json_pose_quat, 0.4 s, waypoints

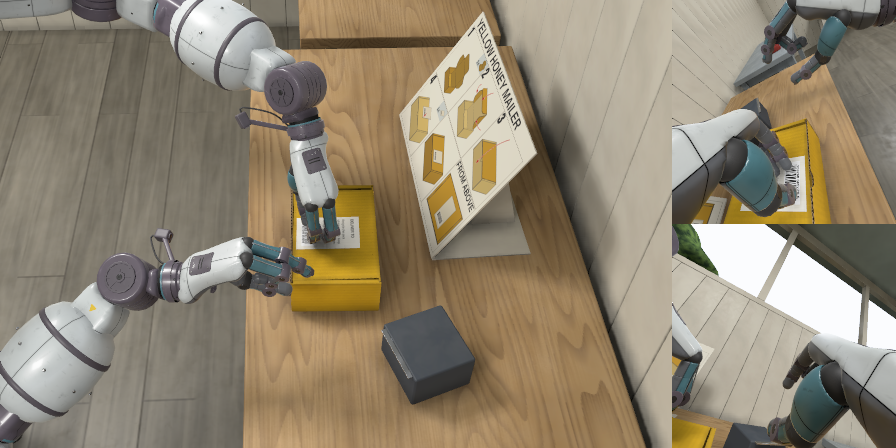R 711 -398 178, 84 -26 -47, 38 -33 86, 30, tips 21 23 153, 22 93 155, 9 54 93. L 803 -233 98, 1 0 -100, -6 100 -1, 21, tips 22 -37 153, 30 -78 154, 6 -78 154. Base. Camera 476 -1179 1197, 25 63 -74, 94 -35 2
{"right": {"position": [0.711, -0.398, 0.178], "rotation": [0.381, 0.739, 0.435, 0.346], "gripper": 0.030, "thumb": [0.021, 0.023, 0.153], "index": [0.022, 0.093, 0.155], "middle": [0.009, 0.054, 0.093]}, "left": {"position": [0.803, -0.233, 0.098], "rotation": [0.005, -0.031, 1.000, -0.002], "gripper": 0.021, "thumb": [0.022, -0.037, 0.153], "index": [0.030, -0.078, 0.154], "middle": [0.006, -0.078, 0.154]}, "base": [0.000, 0.000, 0.000]}

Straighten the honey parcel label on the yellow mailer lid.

{"right": {"position": [0.712, -0.398, 0.177], "rotation": [0.382, 0.743, 0.430, 0.342]}, "left": {"position": [0.806, -0.228, 0.128], "rotation": [0.004, -0.030, 1.000, -0.003], "gripper": 0.020, "thumb": [0.022, -0.038, 0.153], "middle": [0.006, -0.079, 0.154]}}
